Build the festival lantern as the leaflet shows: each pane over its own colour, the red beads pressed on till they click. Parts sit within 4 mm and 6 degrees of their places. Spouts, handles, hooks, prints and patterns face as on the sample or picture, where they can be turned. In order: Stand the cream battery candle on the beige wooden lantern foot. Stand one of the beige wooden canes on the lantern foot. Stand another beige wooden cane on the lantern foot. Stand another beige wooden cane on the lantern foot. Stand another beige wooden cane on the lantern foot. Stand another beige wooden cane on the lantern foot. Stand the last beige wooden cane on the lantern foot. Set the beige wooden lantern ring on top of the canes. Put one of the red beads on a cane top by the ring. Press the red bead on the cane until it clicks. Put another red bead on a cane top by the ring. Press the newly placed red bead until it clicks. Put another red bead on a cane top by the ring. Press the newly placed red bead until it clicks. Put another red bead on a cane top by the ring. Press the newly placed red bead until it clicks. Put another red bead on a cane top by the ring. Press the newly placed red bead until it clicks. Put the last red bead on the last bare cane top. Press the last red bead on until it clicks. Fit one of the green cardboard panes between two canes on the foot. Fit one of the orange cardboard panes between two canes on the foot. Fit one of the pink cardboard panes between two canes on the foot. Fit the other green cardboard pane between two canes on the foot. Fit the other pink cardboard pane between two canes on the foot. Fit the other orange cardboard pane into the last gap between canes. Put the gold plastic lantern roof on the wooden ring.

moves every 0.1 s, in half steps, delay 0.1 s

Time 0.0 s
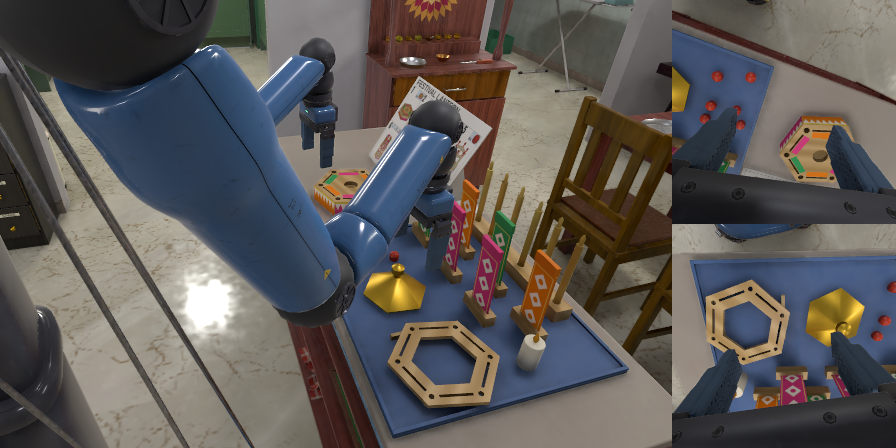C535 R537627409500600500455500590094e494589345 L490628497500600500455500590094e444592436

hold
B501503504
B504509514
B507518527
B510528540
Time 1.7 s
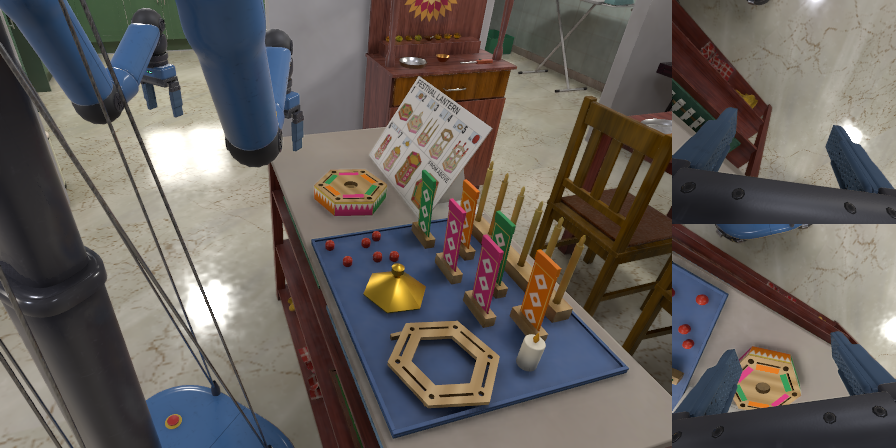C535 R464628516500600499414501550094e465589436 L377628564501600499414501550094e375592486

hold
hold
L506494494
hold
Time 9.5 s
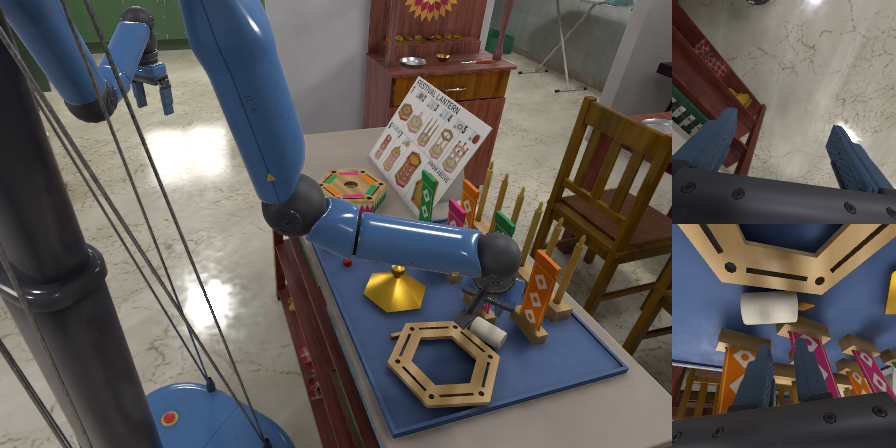C535 R579663411528587542417500555024e485597397 L373627564500600500412500548094e370592488

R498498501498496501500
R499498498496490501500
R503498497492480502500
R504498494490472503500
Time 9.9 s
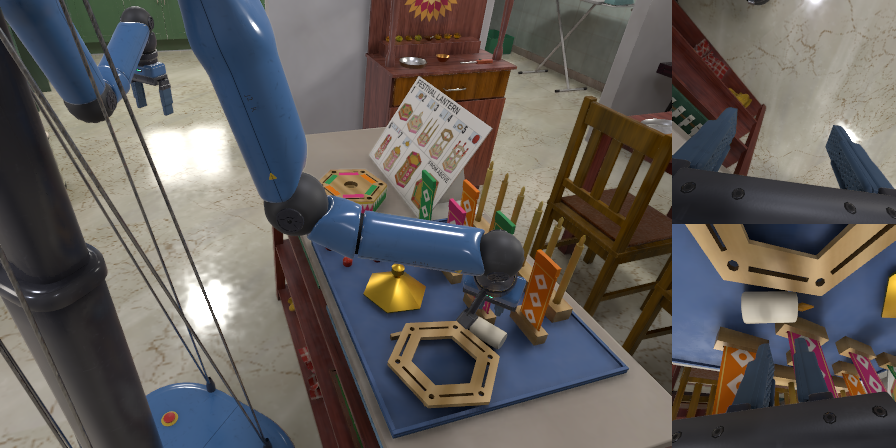C535 R579663411525588541414501550024e486596397 L372628564500600500412500548094e370592488

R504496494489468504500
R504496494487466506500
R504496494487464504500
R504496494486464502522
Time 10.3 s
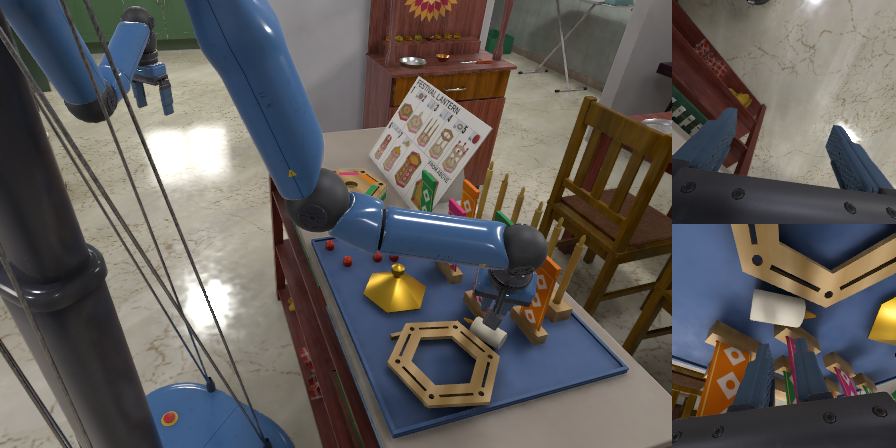C535 R580662410512592538404501527024e494594396 L373627564500600500412500548094e370592488

R504498494486466502500
R504500492486466502500
R504500492487464500500
R504500494487464500500
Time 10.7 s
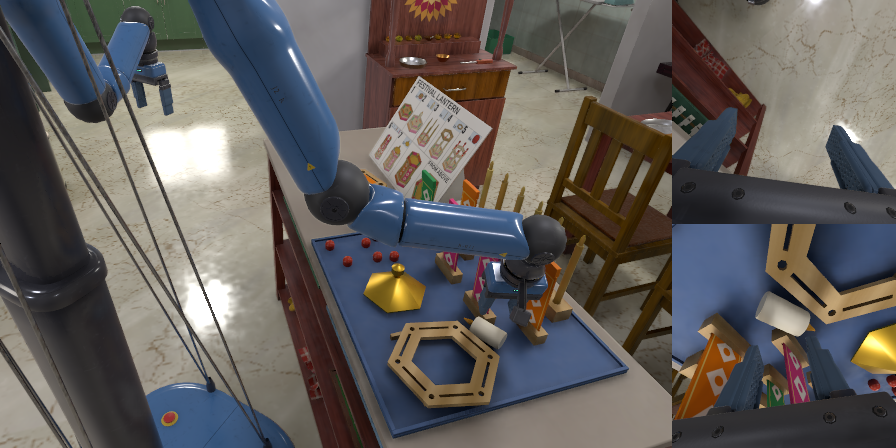C535 R581662409501596530400501500046e501591397 L372627564500600500412500548094e370592488

R506502494487466500500
R506502492487466498500
R504506492486466496500
R504508494488466495500
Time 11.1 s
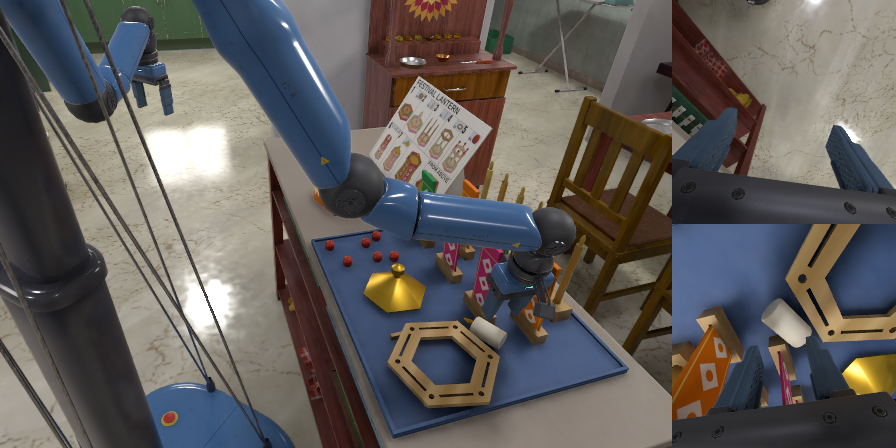C535 R582663407496598520404501474046e506588398 L372627564500600500412500548094e370592488

R506508494488466495500
R506512494488466495500
R506514494487464494500
R504516494489464493500
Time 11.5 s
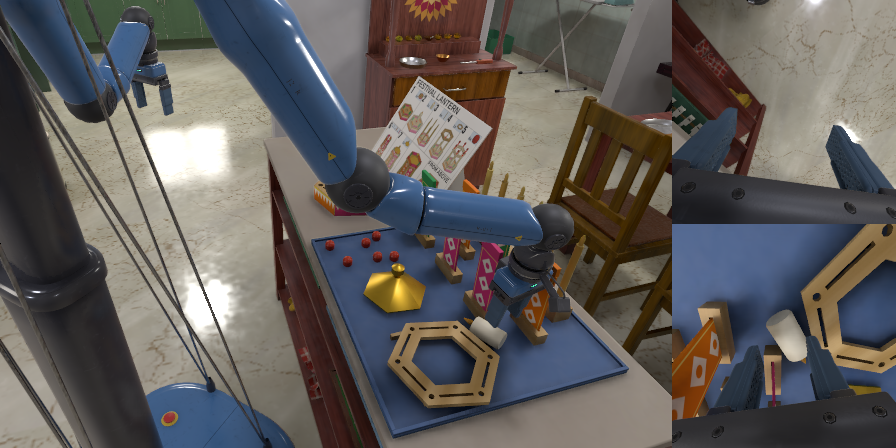C535 R583665406495599509414501449046e509587400 L372627564500600500412500548094e370592488

R505518496489468493500
R503520497489472493500
R501522497494480494500
R501522497497488497500
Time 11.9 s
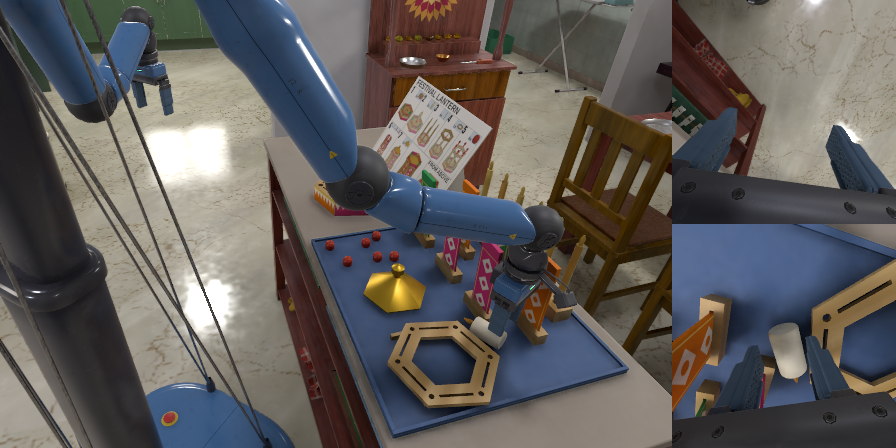C535 R584669405499600501429500430046e509587401 L372627564500600500412500548094e370592488

R502514499
hold
hold
hold
R500512500
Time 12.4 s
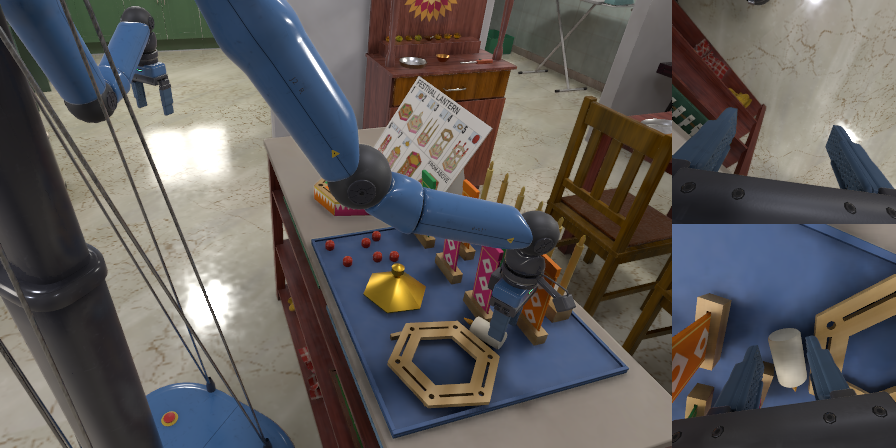C535 R585672405500600500431500428046e509587402 L372627564500600500412500548094e370592488

R502524499
R502528499
R504526499
R502526499
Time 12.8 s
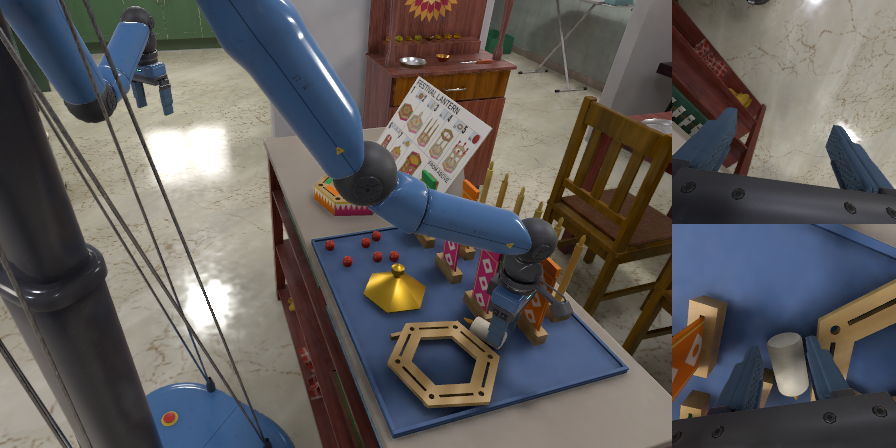C535 R585676405500600500431500428046e512585402 L372627564500600500412500548094e370592488

R500522500
R498512501500498500500
hold
hold
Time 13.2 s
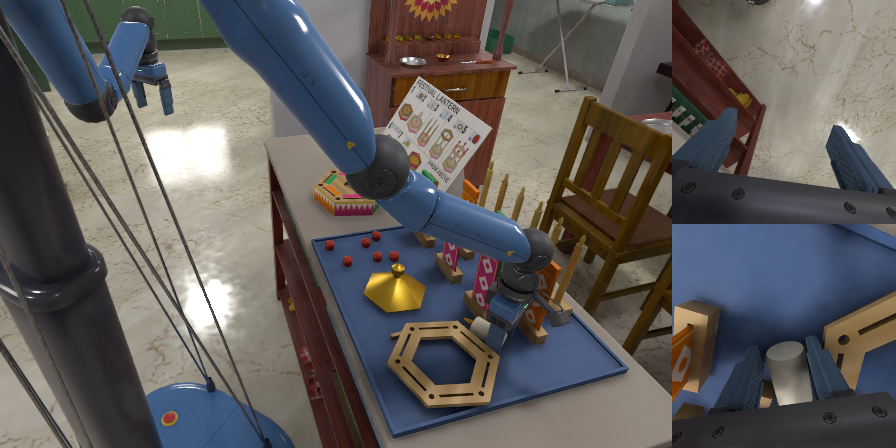C535 R585681405500600500431500427046e516582402 L373627564500600500412500548094e370592488

R499498498500500500480
hold
R500500500
hold
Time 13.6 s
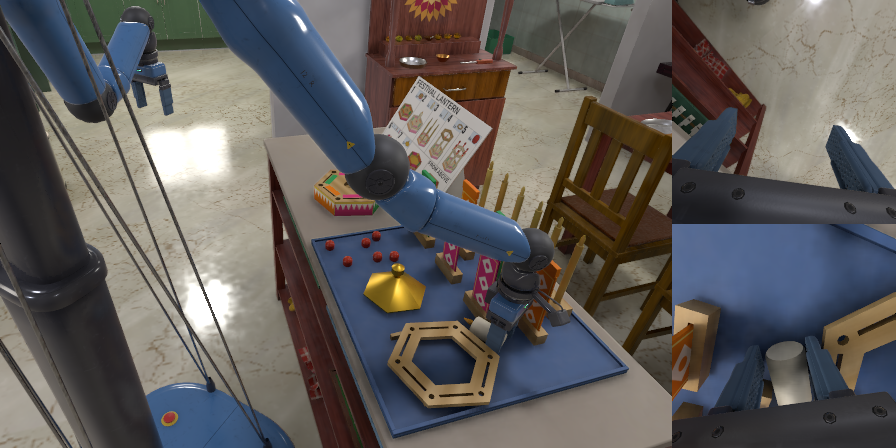C535 R585681405500600500431500427038e516582402 L372627564500600500412500548094e370592488

hold
hold
R500486500
R496470499502502499500
R478454497502510499500
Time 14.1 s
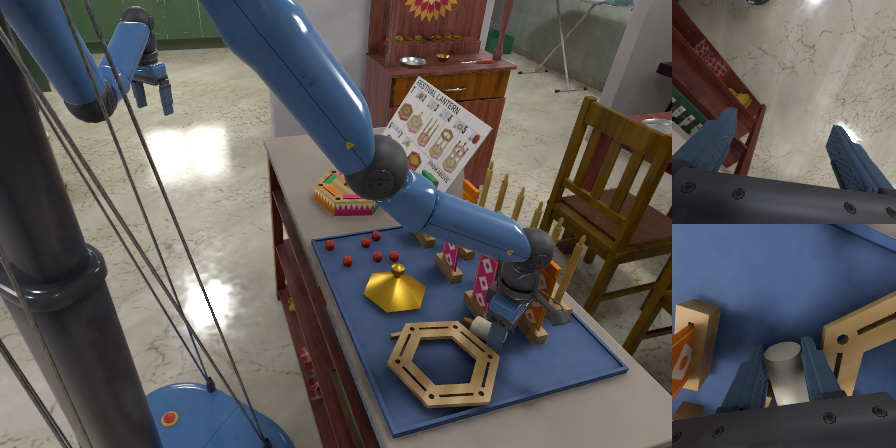C535 R585680405500600500431500427037e515583402 L372627564500600500412500548094e370592488

R456444495500518500500
R434438498501526502500
R419438503501532502500
R412448520498534501500
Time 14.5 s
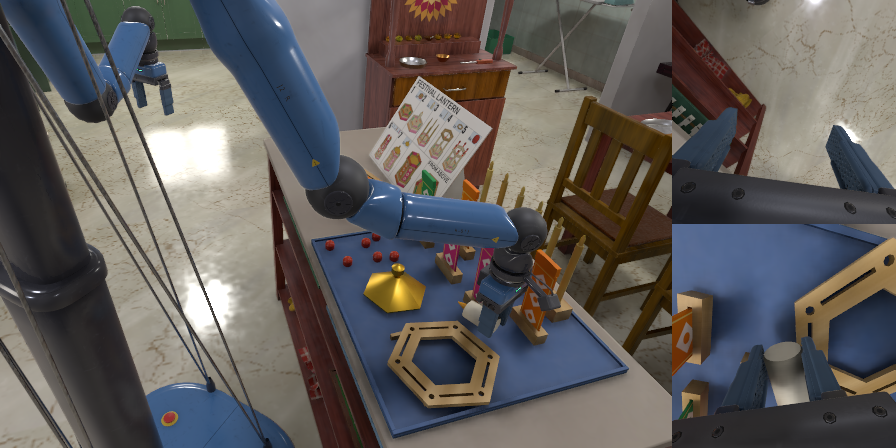C535 R577668404500600501423501436037e498592401 L373627564500600500412500548094e370592488

R410460540498536501500
R410472554499538503500
R413480562501536502500
R414482566500536500500
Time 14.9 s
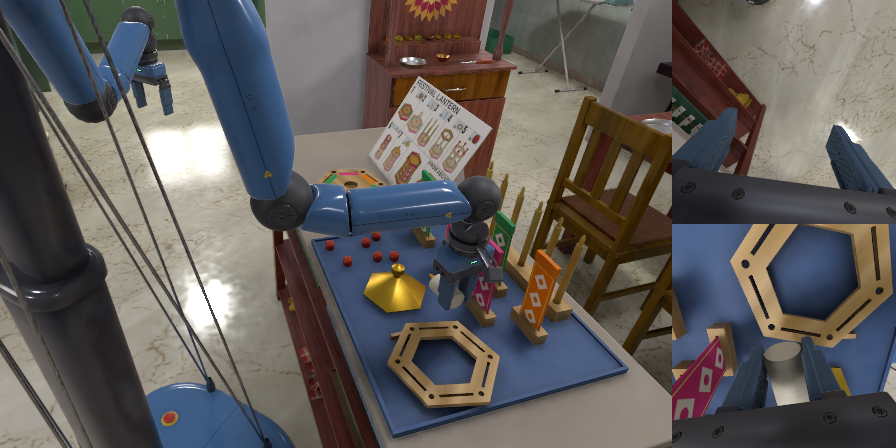C535 R557658412501600499409500460037e478598402 L372627564500600500412500548094e370592488

R414484566498536501500
R413492564499536503500
R413502562501538502500
R414520559500538500500
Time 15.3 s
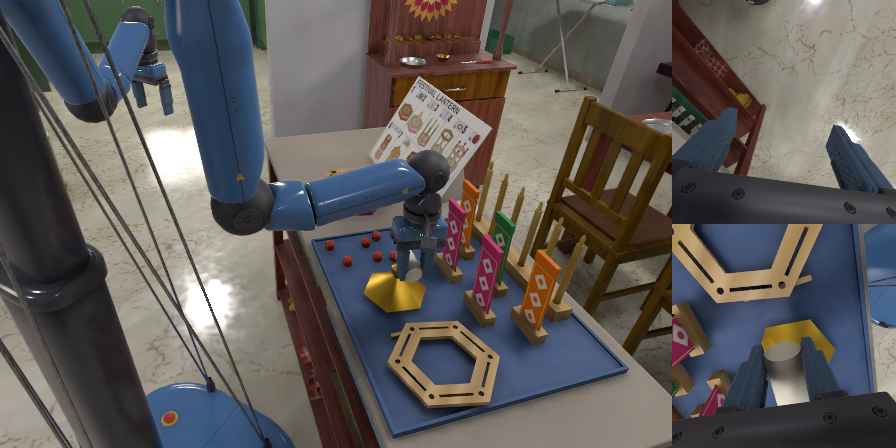C535 R538655426500600498401500485037e463599400 L372627564500600500412500548094e370592488

R417538556502538499500
R424556550503536501500
R427570542503534501500
R438574535502530499500
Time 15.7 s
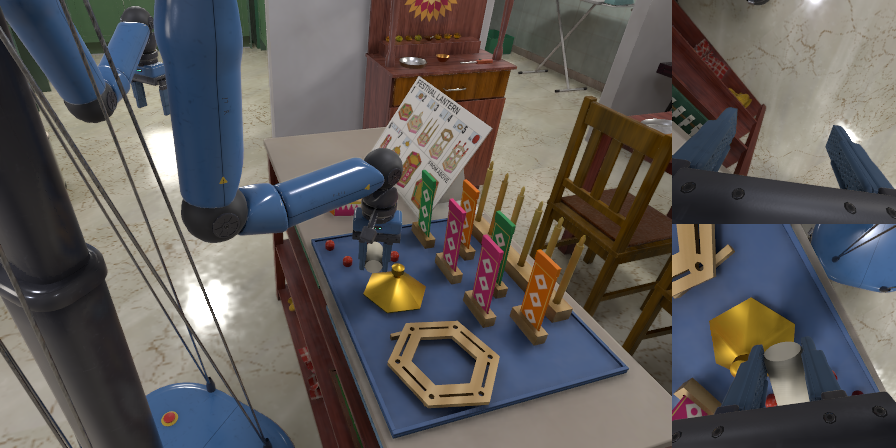C535 R521663438500600498401500514037e455599394 L372627564500600500412500548094e370592488

R448570527502524499500
R468556519503516501500
R486542509503508501500
R497524503
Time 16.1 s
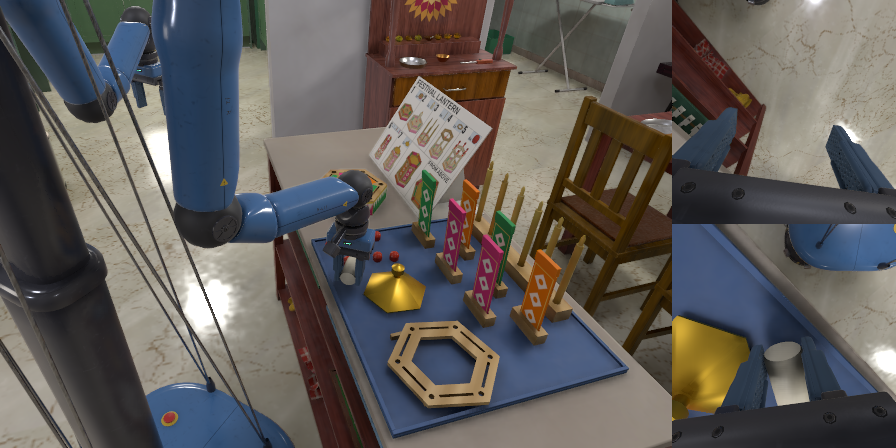C535 R510677444500600499405500531037e454599391 L372627564500600500412500548094e370592488

hold
hold
R500498500500500500513
hold
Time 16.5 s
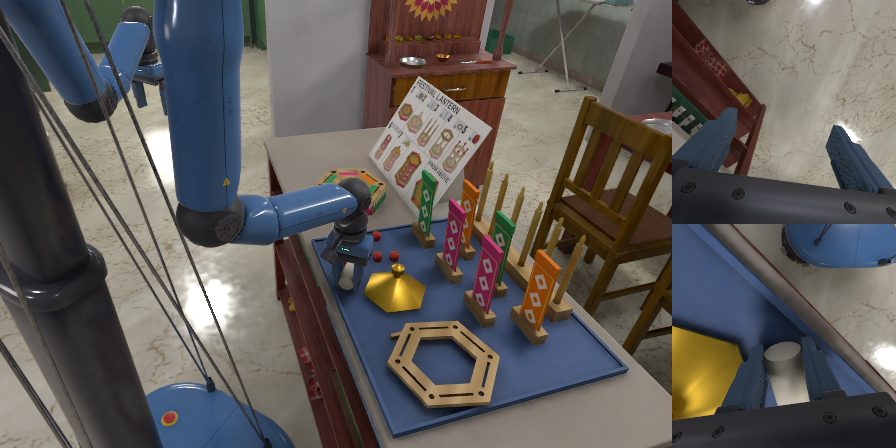C535 R509680444500600500405500532037e454599391 L372627564500600500412500548094e370592488

R500500500
hold
hold
R500500500498500501500
R501498502492500502500
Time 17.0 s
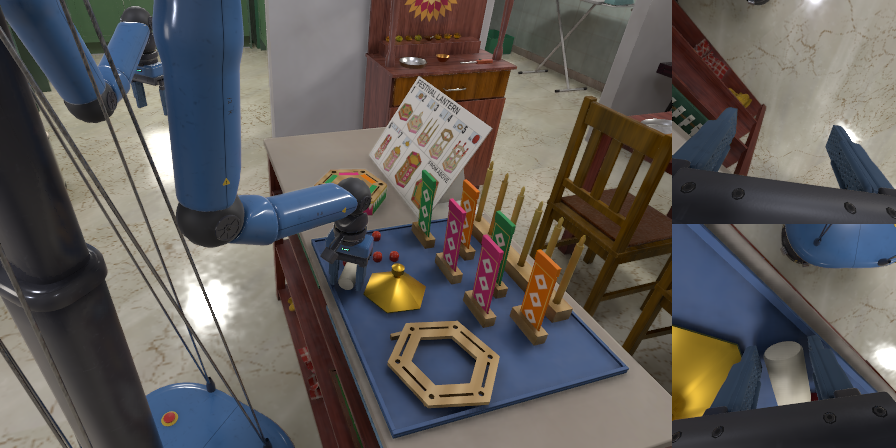C535 R509680444500600500405500532050e454599391 L372627564500600500412500548094e370592488

R502498506485500505500
R503500510477498507500
R504500513471498509500
R504498513468500510500
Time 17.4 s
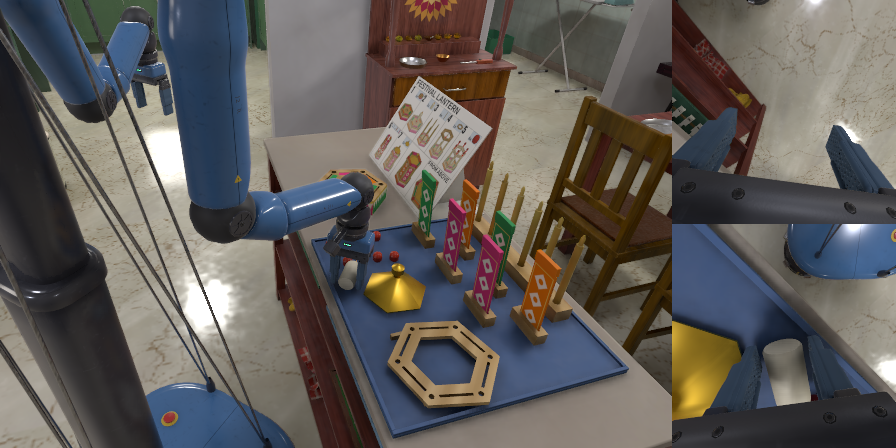C535 R509680445497600491405500532050e459599396 L372627564500600500412500548094e370592488

R504498513468500510500
R504498513468500510500
R504500513468500510500
R504500513468500512500
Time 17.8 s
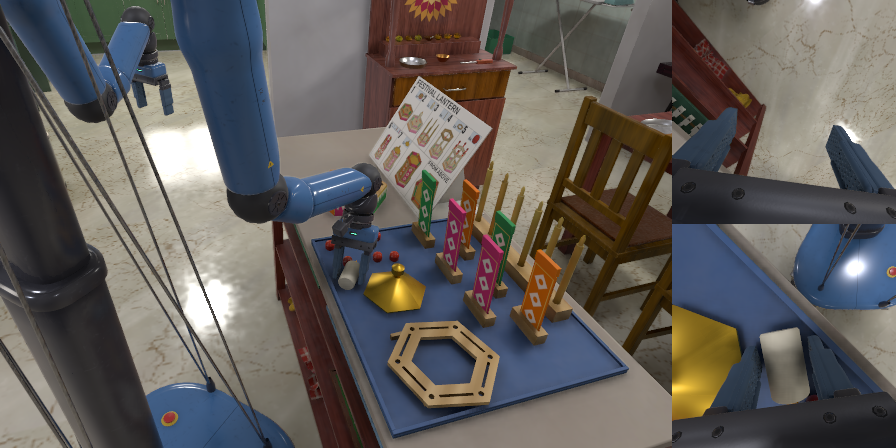C535 R511680448489593465405500532050e471599410 L372627564500600500412500548094e370592488

R504500511470500512500
R504500511471500509500
R503500510479500507500
R502500506487500504500
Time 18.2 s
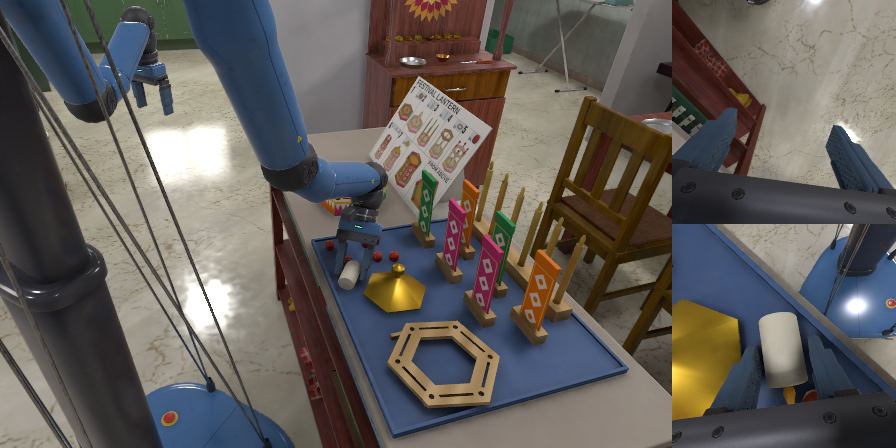C535 R511681451482581444405500532050e482593427 L372627564500600500412500548094e370592488

R498500501492500502500
hold
hold
R499500498502500499474
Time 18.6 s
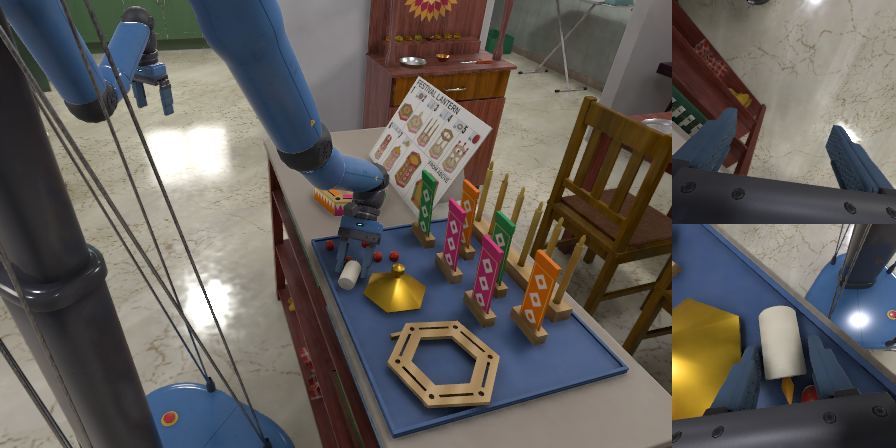C535 R512681452480577439405500531050e487589434 L372628564500600500412500548094e370592488

hold
hold
hold
hold
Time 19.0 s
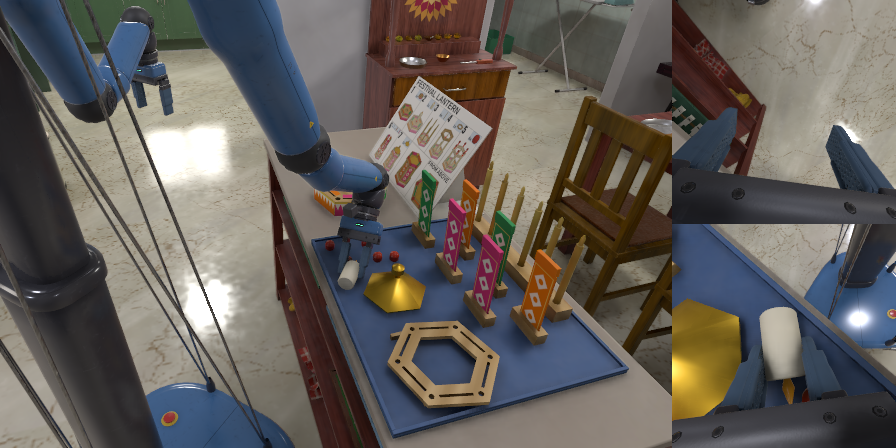C535 R511681452480577439405500531037e486590433 L372627564500600500412500548094e370592488

hold
R500486500
R501472504502500499500
R502460512511502496500
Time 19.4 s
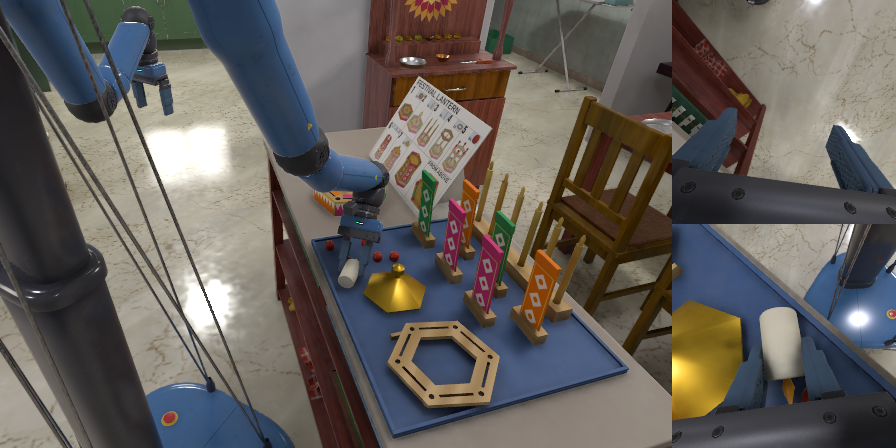C535 R512679452480577440405500531037e485590432 L372628564500600500412500548094e370592488

R500454521521504493500
R500462527526506490500
R502472533530508488500
R503478537532508488500
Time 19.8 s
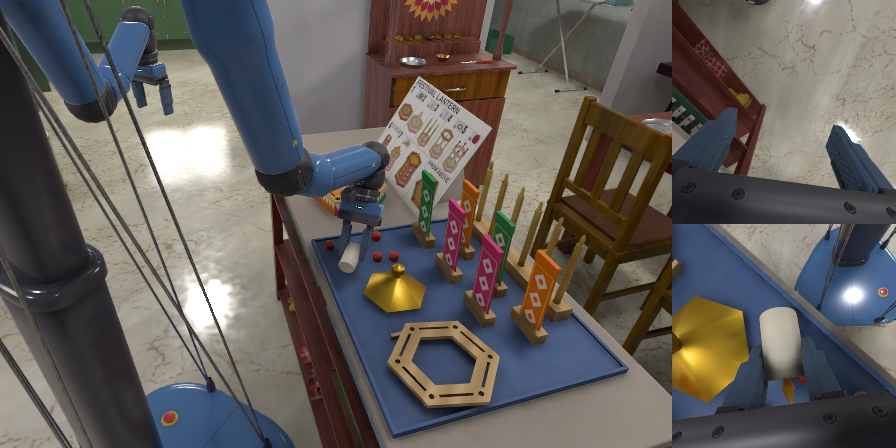C535 R512670457484587454406501535037e479595423 L372627564500600500412500548094e370592488

R505478541534508487500
R505478549534508487500
R504476558533508485500
R504474577533506485500
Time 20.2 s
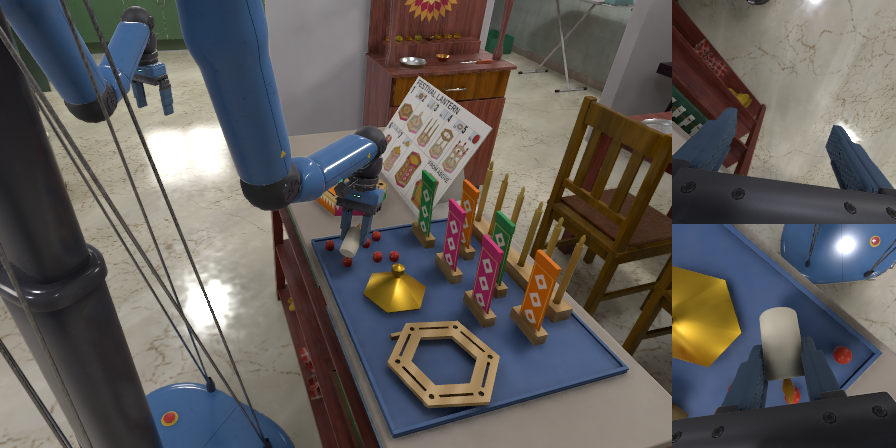C535 R513665467491597479409500541037e474597415 L372627564500600500412500548094e370592488

R503472594531506486500
R504472604531508484500
R505470608532508483500
R505468608532506483500
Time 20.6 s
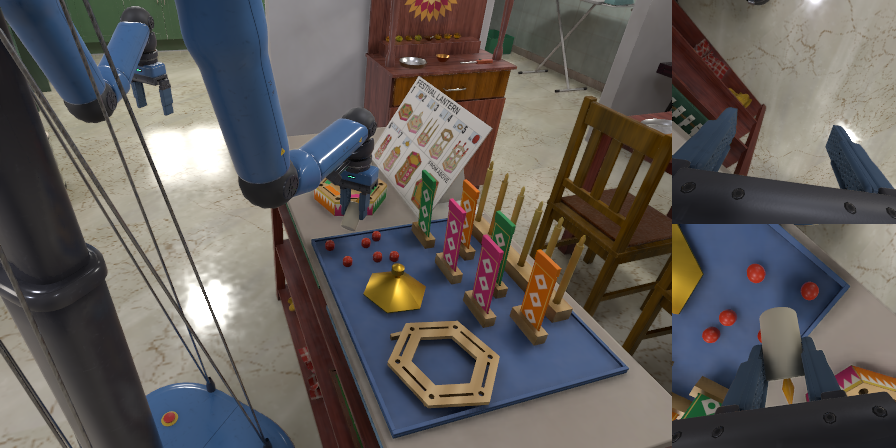C535 R514659488503600502411501546037e473597417 L372627564500600500412500548094e370592488

R503470606532506483500
R504470604532506483500
R503472602532506483500
R503482596532508481500
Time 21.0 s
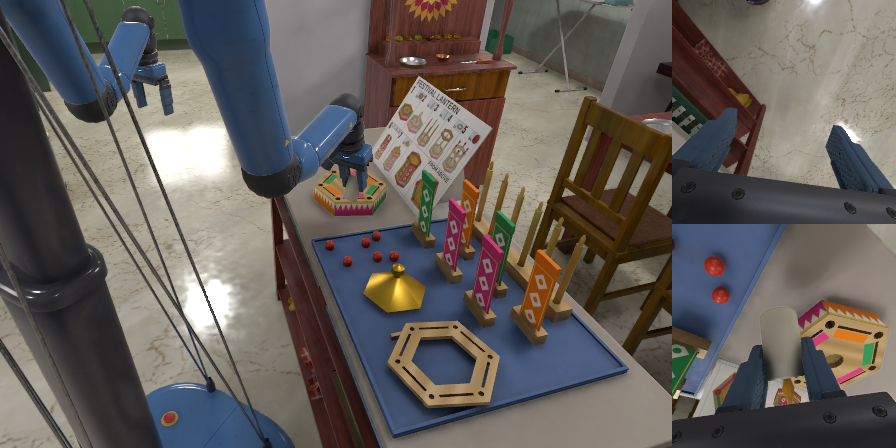C535 R515653512516595526414501550037e473596422 L372627564500600500412500548094e370592488

R503492587532508481500
R501502582531506479500
R501510575529506480500
R501516569529506480500
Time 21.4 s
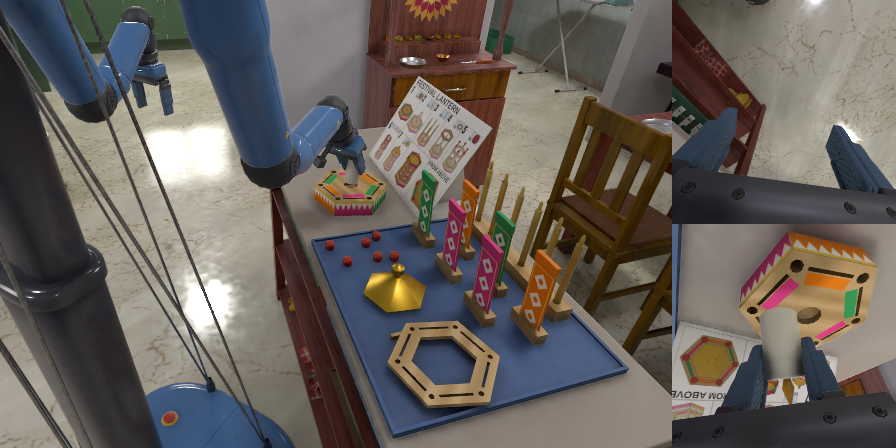C535 R515652531531584545417501555037e472594428 L372628564500600500412500548094e370592488

R502518565529506480500
R499526555527506481500
R498534545522504484500
R498536526512502492500
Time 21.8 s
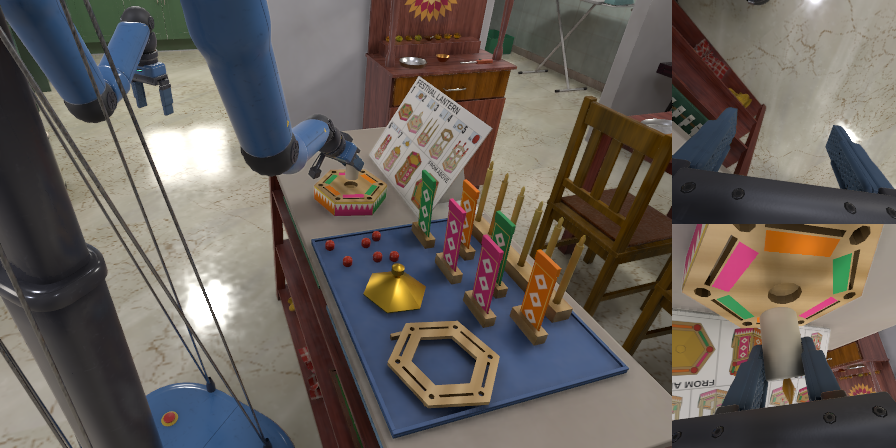C535 R515657544544567560419500559037e471592435 L372627564500600500412500548094e370592488

R499530511505500496500
R499518503
R499506498500500500500
hold
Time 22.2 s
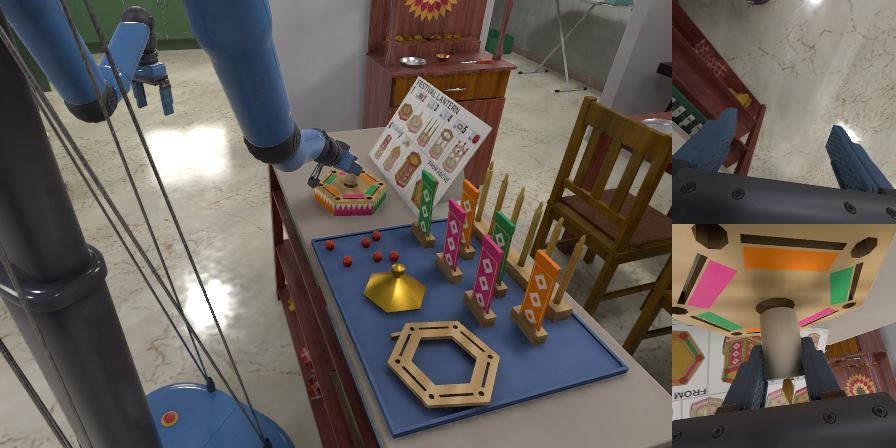C535 R515662547546563562420500559037e472589441 L372628564500600500412500548094e370592488

hold
hold
hold
R500502500
R502506499
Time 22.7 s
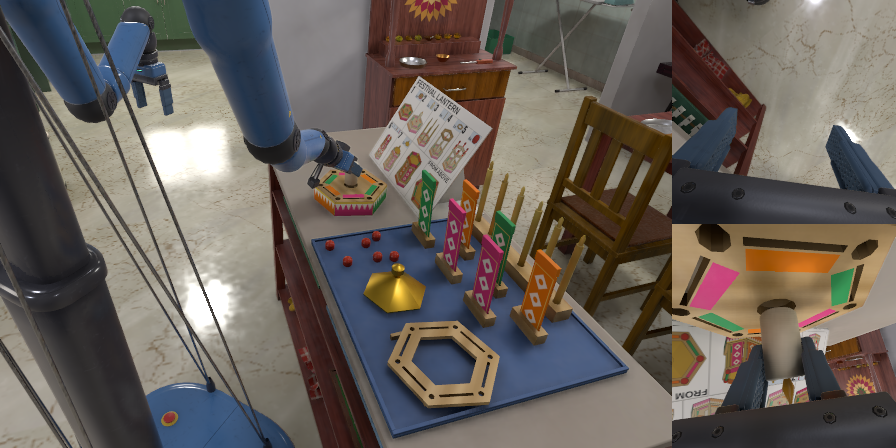C535 R515662547546564562420500560037e472589441 L372628564500600500412500548094e370592488

R502508499
R500508500
R500508500
R500512500
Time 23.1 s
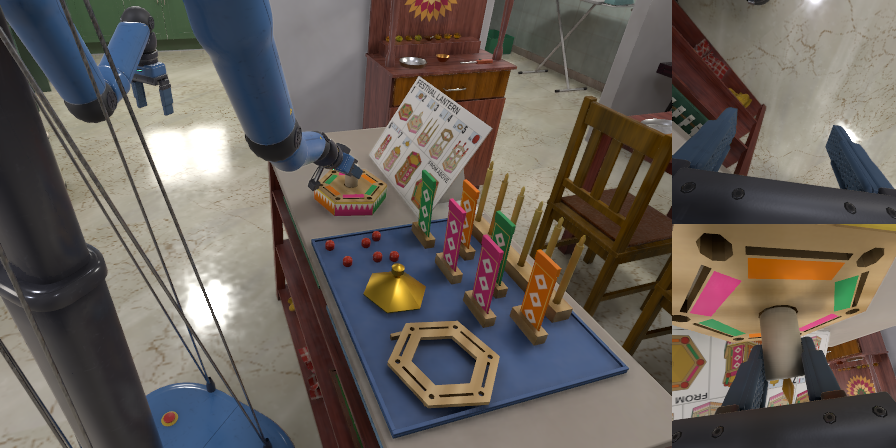C535 R515664547546564562420500560037e472588442 L372627564500600500412500548094e370592488

R500514500
R500516500
hold
R499502498
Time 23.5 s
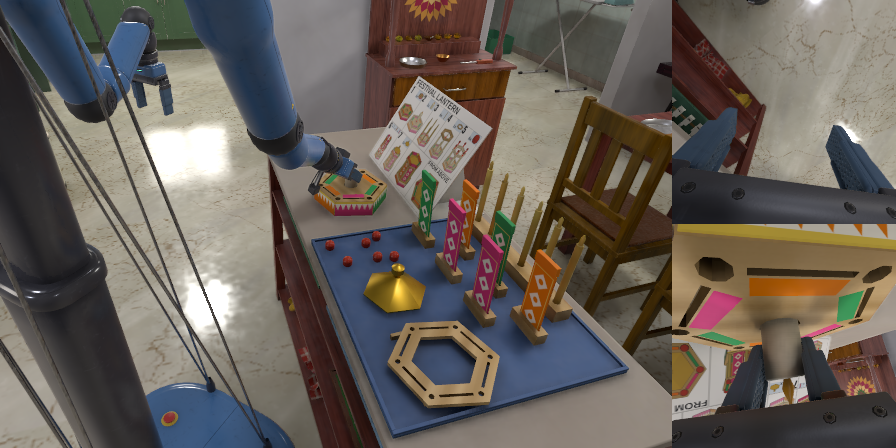C535 R515667547546564562420500560037e473587445 L372627564500600500412500548094e370592488

R499502498
hold
R499502498500500500518
hold
hold
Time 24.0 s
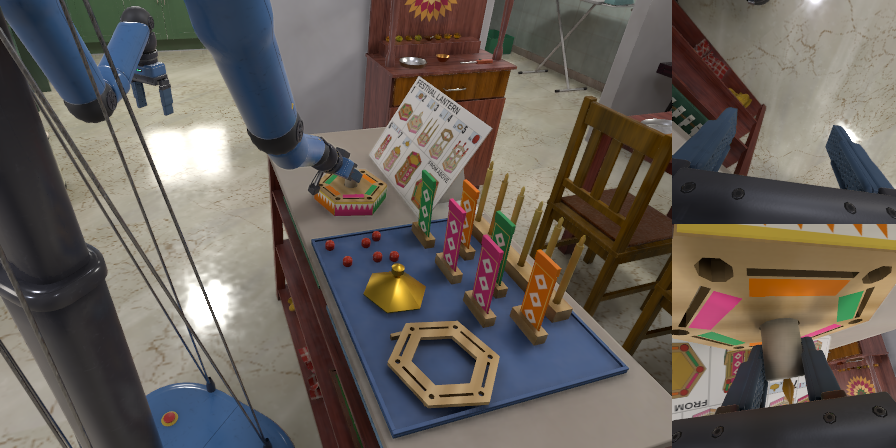C535 R515667547546563562420500559037e473587445 L372627564500600500412500548094e370592488

hold
R500502500
hold
R499498498
